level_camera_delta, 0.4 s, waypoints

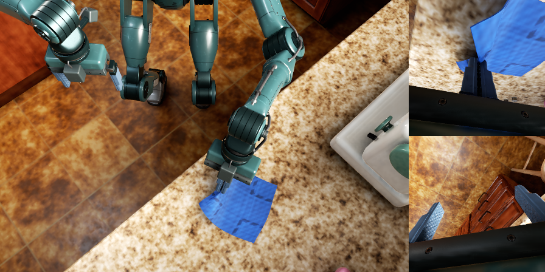R -251 674 396, 0 100 0, 100 0 -7, 110. L 47 793 183, -19 91 -37, 90 1 -44, 3. Camera 1651, 1 93 37, 100 -1 0

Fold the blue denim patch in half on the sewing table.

R500500500 L557496473501500499497
